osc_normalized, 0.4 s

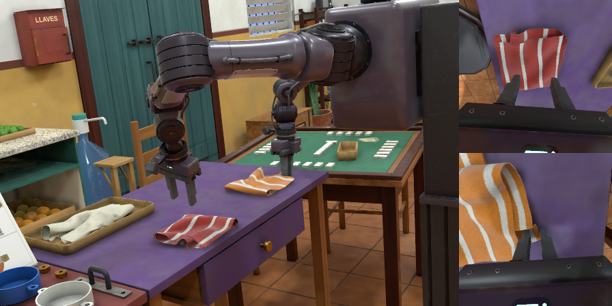R 504 -283 814, 1 9 -100, -10 -99 -9, 16. L 482 258 917, 18 -26 -95, 98 1 18, 50. Base. Camera -427 1213 1341, 60 -77 -24, -80 -59 -11

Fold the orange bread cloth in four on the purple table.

[-0.003, 0.002, -0.004, -0.010, 0.001, 0.002, 1.00, 0.000, 0.000, 0.000, 0.000, 0.000, 0.000, 0.09, 0.000, 0.000, 0.000]
